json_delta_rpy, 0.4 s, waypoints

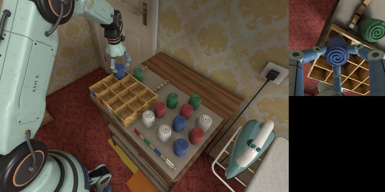R 420 346 133, 0 0 -100, 14 -99 0, 47, tips 0 -32 146, 27 15 146, -27 16 146. Base. Camera 169 -284 684, 35 54 -77, 83 -56 -1

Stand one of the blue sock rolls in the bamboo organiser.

{"arm": {"position": {"x": 0.2, "y": -0.8, "z": -35.2}, "rotation": {"roll": -0.1, "pitch": -0.3, "yaw": 0.0}, "grip": 0.22, "thumb": {"thumb_x": 0.0, "thumb_y": 6.0, "thumb_z": -2.0}, "index": {"index_x": -7.5, "index_y": -4.0, "index_z": -2.5}, "middle": {"middle_x": 8.0, "middle_y": -5.5, "middle_z": -2.5}}}
